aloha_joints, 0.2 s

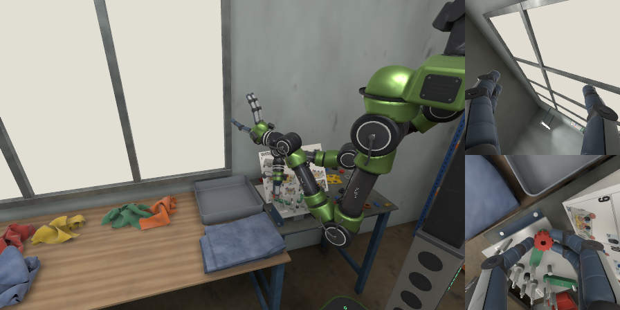R joints -25 37 49 37 -100 70, 571 75 105, 0 0 -100, 73 -69 0, 23, tips 0 -21 145, 12 19 146, -12 20 146. L joints 13 0 144 1 -55 0, 560 327 630, 77 16 62, 60 13 -79, 126, tips 0 75 145, 12 -74 147, -12 -74 147. Torso joints 729. Base. Camera -204 917 924, 73 -52 -45, -58 -81 -1
[0.219, -0.006, 2.513, 0.012, -0.968, -0.008, 1.00, 0.000, 0.075, 0.145, 0.012, -0.074, 0.147, -0.012, -0.074, 0.147, -0.428, 0.644, 0.850, 0.651, -1.753, 1.224, 0.18, 0.000, -0.021, 0.145, 0.012, 0.019, 0.146, -0.012, 0.020, 0.146, 0.729, 0.000, 0.000, 0.000]

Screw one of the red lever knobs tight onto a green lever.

[0.218, -0.006, 2.514, 0.010, -0.968, -0.007, 1.00, 0.000, 0.075, 0.145, 0.012, -0.074, 0.147, -0.012, -0.074, 0.147, -0.423, 0.616, 0.901, 0.673, -1.712, 1.319, 0.06, 0.000, -0.001, 0.137, 0.012, 0.005, 0.142, -0.012, 0.005, 0.141, 0.729, 0.000, 0.000, -0.001]
